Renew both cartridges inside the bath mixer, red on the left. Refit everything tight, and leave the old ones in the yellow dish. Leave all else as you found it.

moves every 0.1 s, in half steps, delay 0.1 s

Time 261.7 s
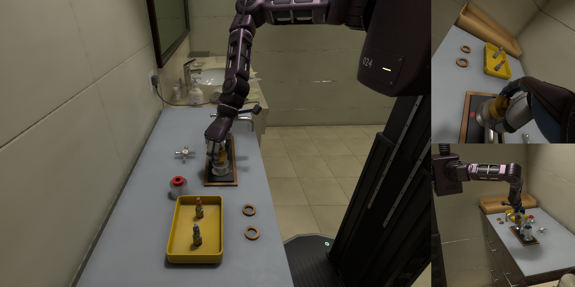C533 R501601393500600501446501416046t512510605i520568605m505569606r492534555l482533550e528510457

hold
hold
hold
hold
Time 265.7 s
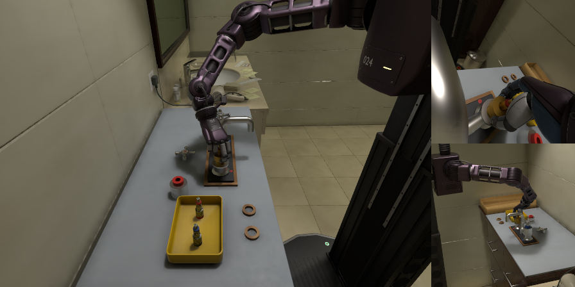C533 R500602393500600501538501408032t512516604i520561605m505561605r491535547l481535542e524517448

hold
hold
R502498499501500502500
hold
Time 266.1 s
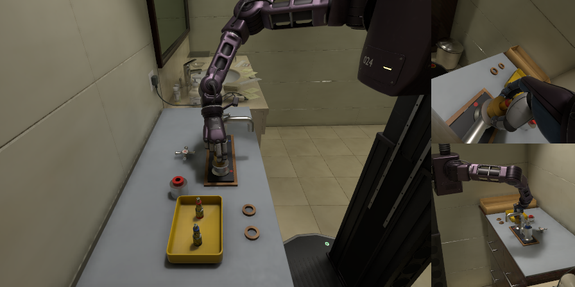C533 R500602393500600500513500401032t512516604i520561605m505561605r491535547l481535542e526514454

hold
R503498498500498500500t501513497i499493498m500493498
R503498498500494500500t500502500i500499500m500499500
R503498501500482500500t500498500i500502500m500502500
R503498501500466500500t500496500i500504500m500504500
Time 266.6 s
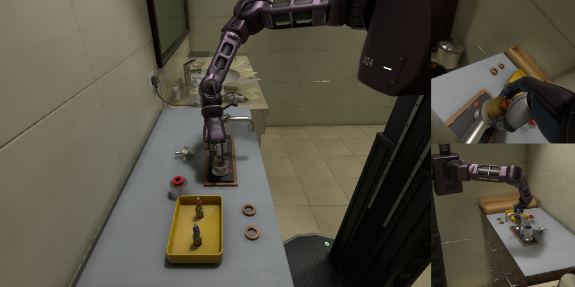C533 R500602393500600500514500401033t512516604i520562605m505561606r491535547l481535542e526514453

R503500498500434500500t500493500i500507500m500507500r500500501l500500501
R503500498501406502500t500495500i500506500m500507499r500498503
R501500497501388502500i500503500r500499505l500499503
R501498497500384500500m500501500r500499503l501498505
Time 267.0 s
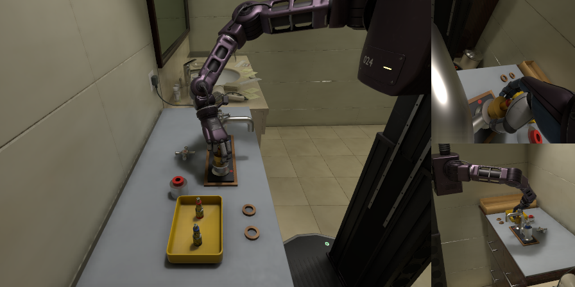C533 R500602394500600500551500414046t512510605i520569605m505568606r491535548l481535543e524518448

R502498496502382499500i500499500r500500502
R503498498502384499500r500501503l500500502e480504399
R503500498503382501500t500501500l500500501e482474384
R501500497501384502500r500501503l501499502e487456381
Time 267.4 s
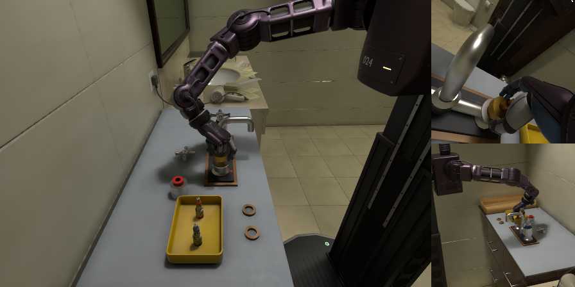C533 R500602393500600500597500475047t512509604i520569605m505569606r491534552l482533548e520522430

R499498498501384502500r500500502l501499502e496456399
R502498499503384501500
R503498501503382501500r500499501e501478457
R500498500501382502500
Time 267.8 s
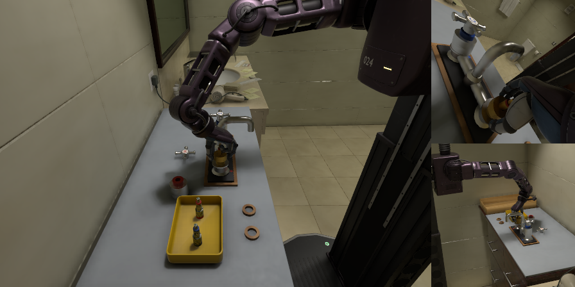C533 R500602393500600499591500542047t512510604i520569605m505569606r491535555l482533550e518514411

R502498499500384500500
R502498499500384500500e500468488
R503498498503384501500e499474510
R502498499500384500500e496486528
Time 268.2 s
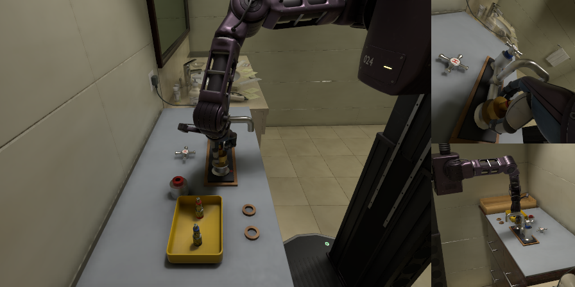C533 R500602393500600500524500597046t512510604i520569605m505569606r491534556l482533550e518508407

R502498499500384500500e496490543
R502500499500384500500e496498561
R501500497498386501500
R501500497498386501500e501502574
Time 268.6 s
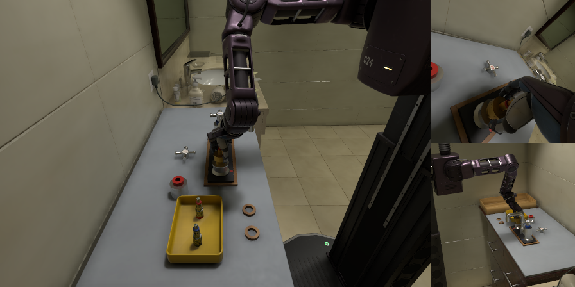C533 R500601393501600501448500585046t512510604i520569605m505569606r491534556l482533550e518506415

R502500499498384501500e506508597
R502500499498384501500e514524625
R502498499498386501500
R502500499498386501500
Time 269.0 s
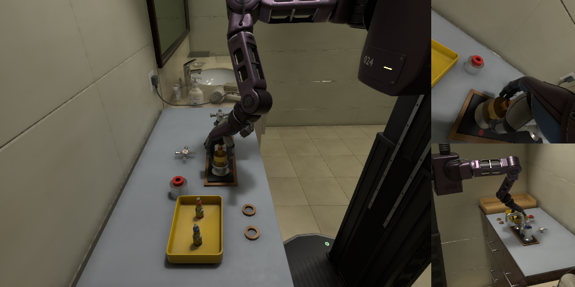C533 R500602393501600500405500533046t512510604i520569605m505569606r491534556l482533550e519507432

R500498500500384500500
R501500502500384500500e561554641
R497500507498384501500e550536603
R497498507497392502500e514492527
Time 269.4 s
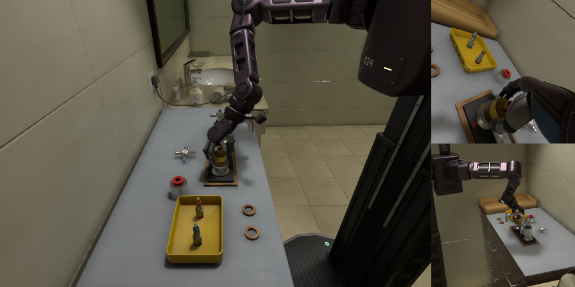C533 R501602392501600502415502448046t512510604i520569605m505569606r491534556l482533550e526511453

R496496498497428502500
hold
hold
hold
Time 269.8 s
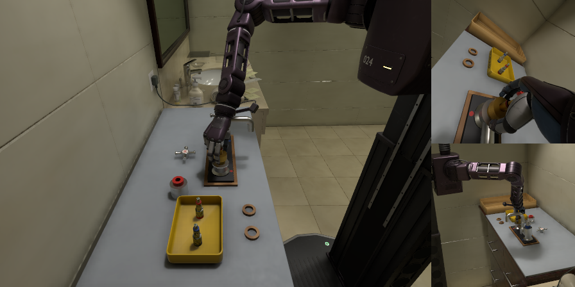C533 R501602393499600500452500412046t512510604i520569605m505569606r491534556l482533550e527509456

hold
hold
Rt500505500i500495500m500495500e503504505
R501500497500504500500
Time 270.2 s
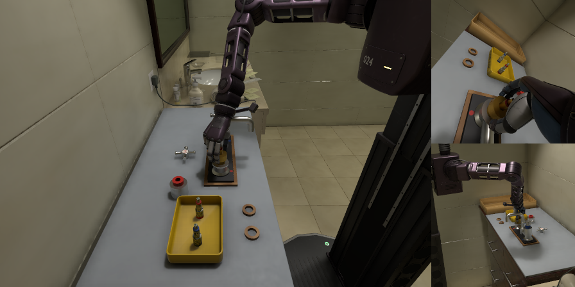C533 R500602393500600500452500412046t512510604i520569605m505569606r491534556l482533550e527509456

Rt500505500i500495500m500495500
R503500498500508500500t500504500i500495500m501494500e506512510
R502498496500516500500t500499500i500495500m501495500e514522522
R502500496500530500500i500497500m500497500e522540531
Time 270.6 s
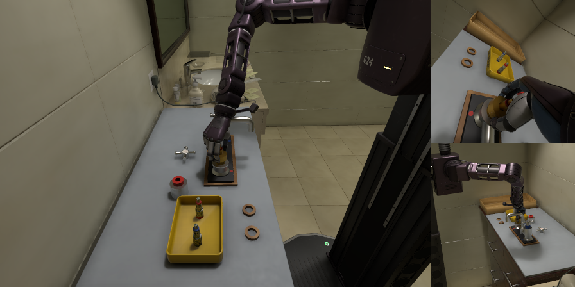C533 R500602393500600500450500413037t512514605i520564605m505564606r491534556l482533550e528510457

R503500498502560499500t502511498i499496499m500496498r500500499e537578541
R503500501502590499500t503523495i499492498m499491497r500500497l500500498
R502498503500612500500t503530492i499487497m499487495l501500498
R498498501499618503500t502526492i499486496m499485494e497564469
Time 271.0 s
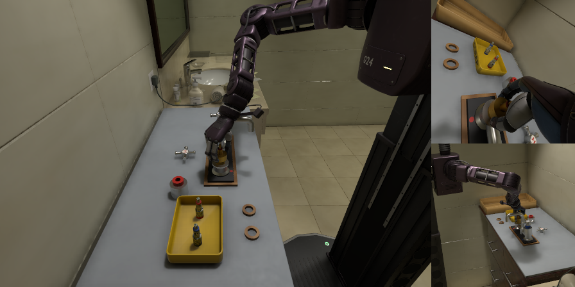C533 R501602393501600501422501438033t512516604i520561605m505562605r491534555l482533549e533523463

R500498500499612503500t501526492i498484496m500483494r500500498l501500498e477540444
R501500497501602502500r500500498e452494422
R504500495502598499500r500500498l500500498e423428380
R503500498502606499500r500500498l500500498e417386340
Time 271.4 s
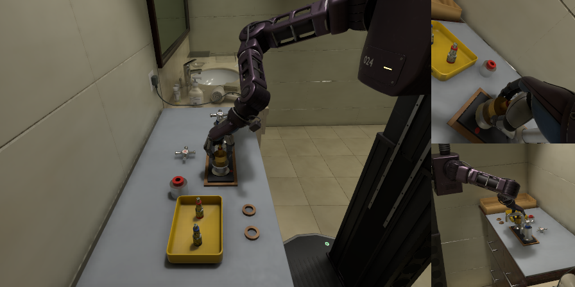C533 R500602393501600499400501508032t513517604i521560605m506562605r492534552l483533547e530531454

R503498501504616500500e440396335
R502498503506622501500r500500498l500501498e470436364
R504498502503622501500e489466394
R504498502502622499500e497482419
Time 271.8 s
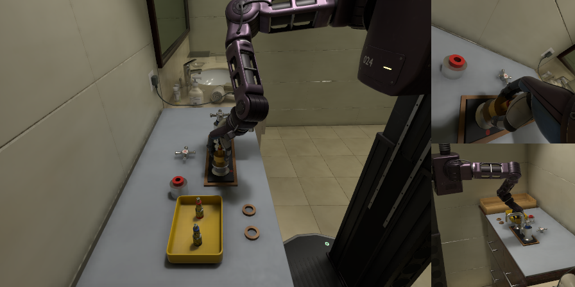C533 R500602393500600500432500573032t512517604i521560605m506562605r492534550l482533545e518513426

R504498500500622500500t502527491r500501499l500501499e500496436
R504498500502622499500e503504451
R504498500500620500500e502508466
R505498497500620500500e503508475
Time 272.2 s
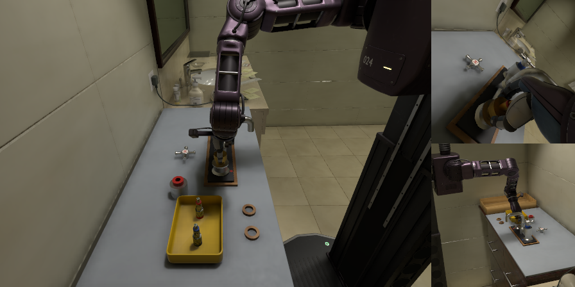C533 R500602393499600500498500600032t513516604i521560605m506561605r492534548l482534543e518512413

R505498497500620500500i498487496r500501499l500501499e502514487
R504498495500618500500e501516506
R504498495500618500500
R504498495498618501500e499526562
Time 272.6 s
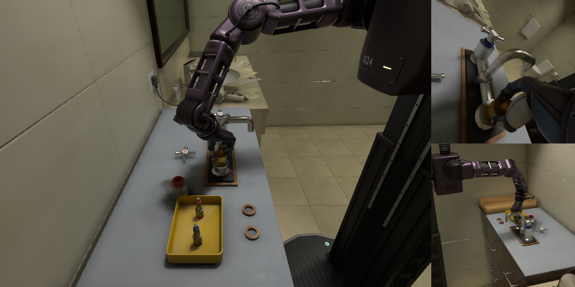C533 R500602394499600501578500562032t512516604i521560605m506561605r492535547l482535543e518514410

R502498496497618499500t502526492m498485495r500501499
R502498496497620499500
R502498496500620500500t502521495i498490498m499488496e511504601
R501500494500620500500t503522494i498489497m500487495e521512617
